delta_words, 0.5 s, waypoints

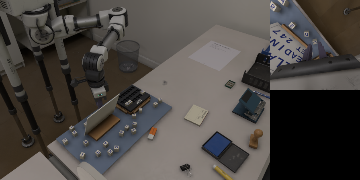R -149 682 687, 0 100 0, -37 0 93, 21. Camera 1494, 0 65 76, 100 -1 0

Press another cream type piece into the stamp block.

R right 1 down 26 tipaway 0
